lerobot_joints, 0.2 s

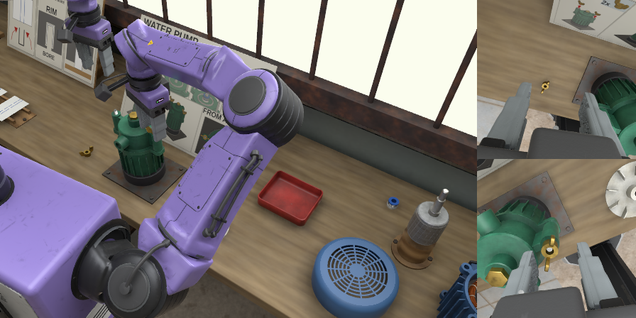R joints 130 18 68 102 99 92 -113, 416 -3 198, 0 0 -100, -37 -93 0, 44. L joints 140 40 48 95 -24 -100 70, 514 222 228, 0 0 -100, 0 -100 0, 54. Torso joints 675. Base. Camera -149 -490 863, 62 30 -72, 46 -89 2
{"right_j1.pos": 130.0, "right_j2.pos": 18.1, "right_j3.pos": 68.4, "right_j4.pos": 102.3, "right_j5.pos": 99.0, "right_j6.pos": 91.9, "right_j7.pos": -113.1, "right_grip.pos": 47, "left_j1.pos": 139.7, "left_j2.pos": 39.7, "left_j3.pos": 48.2, "left_j4.pos": 94.8, "left_j5.pos": -23.5, "left_j6.pos": -100.1, "left_j7.pos": 70.0, "left_grip.pos": 57, "t1.pos": 675.0, "forward.pos": 0.0, "left.pos": 0.0, "turn_left.pos": 0.0}

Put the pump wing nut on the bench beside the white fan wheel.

{"right_j1.pos": 128.6, "right_j2.pos": 17.1, "right_j3.pos": 67.6, "right_j4.pos": 100.3, "right_j5.pos": 98.4, "right_j6.pos": 91.3, "right_j7.pos": -114.0, "right_grip.pos": 47, "left_j1.pos": 139.8, "left_j2.pos": 39.7, "left_j3.pos": 48.2, "left_j4.pos": 95.0, "left_j5.pos": -23.5, "left_j6.pos": -100.1, "left_j7.pos": 70.1, "left_grip.pos": 57, "t1.pos": 675.0, "forward.pos": 0.0, "left.pos": 0.0, "turn_left.pos": 0.0}
